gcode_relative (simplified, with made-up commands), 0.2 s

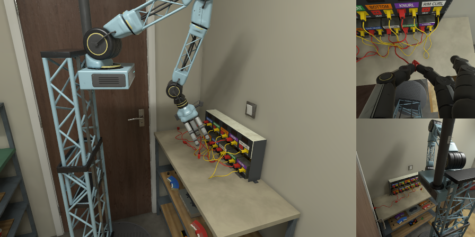R 511 5 261, 45 4 -89, 9 -100 1, 0, tips 0 -13 177, 30 94 176, 0 11 179, -30 94 176. Base. Camera 285 -1076 737, 11 94 -34, 99 -11 2

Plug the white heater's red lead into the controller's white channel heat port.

G91 G1 X-14.7 Y6.2 Z-7.6 A0.0 B0.0 C0.0 S0.0
